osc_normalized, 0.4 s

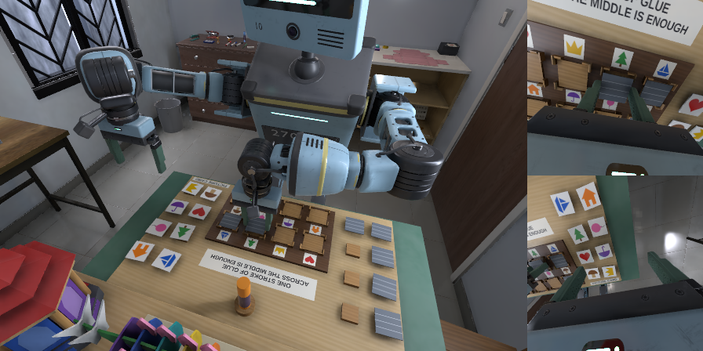R 486 -331 1047, 0 0 -100, 0 -100 0, 110. L 460 -37 900, 0 0 -100, 0 -100 0, 49. Base. Camera 880 101 1434, -74 -22 -64, -30 95 2

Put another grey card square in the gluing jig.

[0.000, 0.000, 0.000, 0.000, 0.000, 0.000, -1.00, 0.003, 0.000, -0.054, 0.000, 0.000, 0.000, -0.17, 0.000, 0.000, 0.000]
